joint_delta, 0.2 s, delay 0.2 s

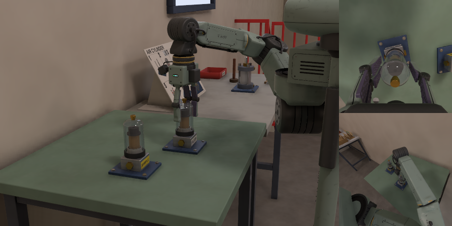R joints 58 106 -62 126 -60 102 73, 550 58 107, 0 0 -100, -5 100 0, 63. Torso joints 579. Base. Camera -111 980 434, 59 -76 -28, -79 -61 -2

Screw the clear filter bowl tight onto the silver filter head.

R502503499502501498010500 B500500500
